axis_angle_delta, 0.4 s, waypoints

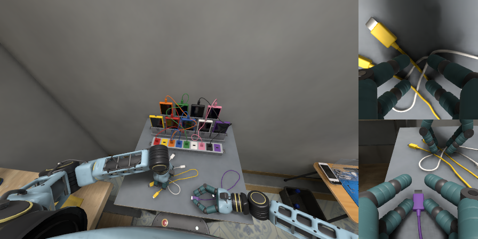R 228 -56 27, 3 94 -34, 100 -3 0, 14, tips 19 -15 131, 19 15 131, -19 14 133, -19 -14 132. L 291 98 20, 0 0 -100, 98 -20 0, 19, tips 19 18 131, 19 -18 131, -19 -18 131, -19 18 131. Base. Camera 130 9 622, 66 8 -74, 13 -99 0

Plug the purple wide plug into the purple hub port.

right position: 0.5 0.1 3.0; rotation: -0.58 -0.80 0.17 8.3; thumb: 0.0 0.0 0.0; index: 0.0 0.0 0.0; middle: -0.2 -1.0 -0.3; ring: -0.1 1.2 -0.4
left position: 0.0 0.0 -0.1; rotation: 0.38 0.78 -0.50 0.4; gripper: 1.9; thumb: 0.0 0.0 0.0; index: 0.0 0.0 0.0; middle: 0.0 -0.2 0.0; ring: 0.0 0.0 0.0
base: 0.0 0.0 0.0
